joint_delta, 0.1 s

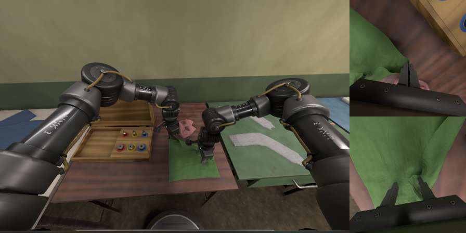R joints 91 19 -120 112 -62 -11 -97, 436 -150 14, 2 0 -100, 99 13 2, 51. L joints 97 -2 -120 80 -61 11 114, 538 23 63, 1 0 -100, 86 50 1, 2. Torso joints 754. Base. Head 0 45. Camera 131 0 633, 71 0 -71, 0 -100 0

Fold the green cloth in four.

R497501499504500497503501 L500499500499500501499498 B500500500 E501500
